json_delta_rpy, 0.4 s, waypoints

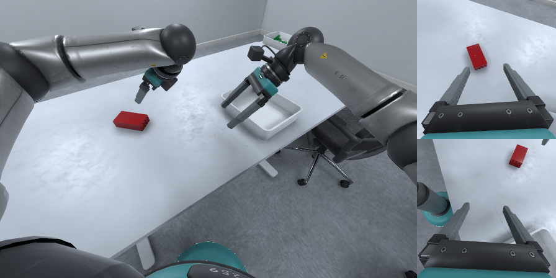R 439 31 149, -23 62 -75, 94 34 0, 80. L 466 288 171, 28 63 -72, 95 -31 9, 80. Camera 85 16 455, 62 13 -77, 21 -98 0

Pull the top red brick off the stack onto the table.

{"right": {"position": {"x": 0.0, "y": -0.2, "z": 0.1}, "rotation": {"roll": 0.0, "pitch": 0.1, "yaw": 0.0}}, "left": {"position": {"x": 1.3, "y": 19.1, "z": -88.0}, "rotation": {"roll": -1.9, "pitch": 6.4, "yaw": 17.6}}}
